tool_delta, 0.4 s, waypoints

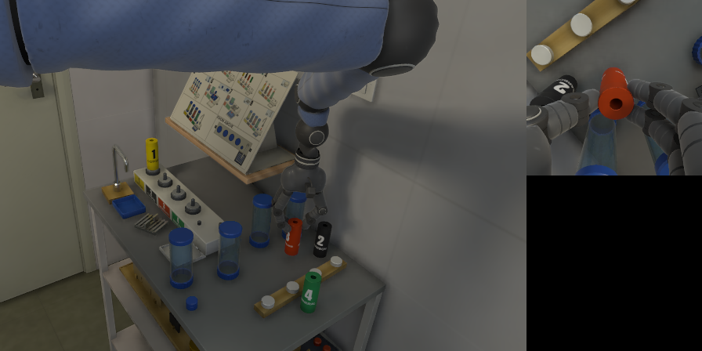R 144 687 939, -2 100 0, -100 -2 -7, 26, tips 0 -25 176, 15 23 178, -15 23 178. Base. Camera 814, 4 51 86, 100 -8 0

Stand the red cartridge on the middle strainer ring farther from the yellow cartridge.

R506575458500500499485t500518494i500485495m500487496 B500500500
